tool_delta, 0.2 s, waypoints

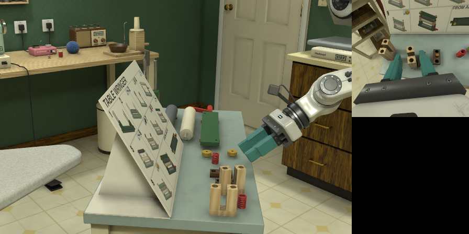R 182 407 956, -80 59 -14, -17 0 99, 43. Base. Camera 517, 1 32 95, 100 -2 0

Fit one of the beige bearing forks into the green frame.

R479503539 B500500500
